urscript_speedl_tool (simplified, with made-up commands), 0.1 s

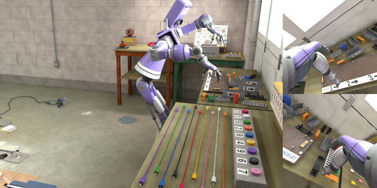R 474 487 1818, -1 100 0, 96 1 -29, 86, tips 15 -3 124, 24 97 125, 6 98 125, -10 40 66. L 633 313 2297, 0 100 0, -99 0 14, 96, tips 15 12 123, 24 -105 124, 6 -106 125, -10 -40 66. Base. Camera 1499, 0 31 95, 100 0 0

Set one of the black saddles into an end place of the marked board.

right: speedl(in_tool([0.003, 0.001, 0.147, 0.00, 0.00, 0.00]), a=5)
right: rq_move(49)
right: set_thumb([0.000, 0.045, 0.006])
right: set_index([0.000, -0.025, 0.004])
right: set_middle([0.000, -0.017, 0.000])
right: set_ring([0.000, 0.000, -0.019])
left: speedl(in_tool([0.000, 0.000, 0.000, 0.00, 0.00, 0.00]), a=5)
left: rq_move(0)
left: set_thumb([0.000, 0.000, 0.000])
left: set_index([0.000, 0.000, 0.000])
left: set_middle([0.000, 0.000, 0.000])
left: set_ring([0.000, 0.000, 0.000])
set_base([0.000, 0.000, 0.00])
